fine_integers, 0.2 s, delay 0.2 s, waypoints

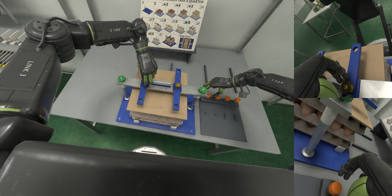R 515 -343 812, 0 2 -100, 41 91 1, 38, tips 15 20 125, 24 73 126, 7 73 125, -10 40 66, -22 39 60. L 465 55 955, -1 0 -100, 86 51 -1, 31, tips 15 -24 124, 24 -69 125, 6 -70 125, -10 -40 66, -21 -39 59. Base. Camera 91 5 1413, 50 5 -86, 10 -99 0
51503,-34251,81245,-6507,-30670,-237,3839,1459,1996,12453,2378,7333,12574,651,7336,12489,-1005,4041,6590,-2162,3885,5974,46516,5464,95473,-15546,-27253,88,3133,1494,-2354,12448,2379,-6947,12524,587,-7028,12487,-978,-3985,6601,-2101,-3880,5943,0,0,0

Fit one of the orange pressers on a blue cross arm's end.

51522,-34205,81215,-6458,-30644,-183,3844,1474,2004,12455,2380,7328,12576,654,7343,12486,-1009,4038,6547,-2120,3875,5929,46523,5642,95347,-15633,-27236,109,3155,1505,-2280,12450,2378,-6952,12522,685,-7115,12583,-982,-3982,6586,-2075,-3873,5950,23,5,6
